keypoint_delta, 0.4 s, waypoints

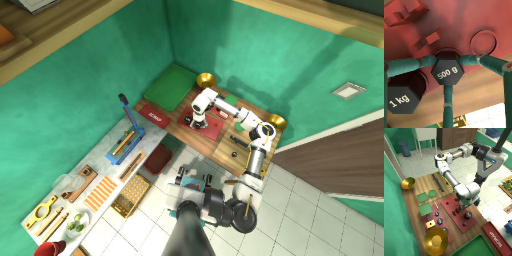R 43 887 390, 0 100 -1, 6 -1 -100, 41, tips 0 -27 199, 23 13 200, -23 14 200. Camera 935, 0 92 38, 100 0 0

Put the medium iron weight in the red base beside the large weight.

R525431478499499509501500494t500496500i505503500m496503500
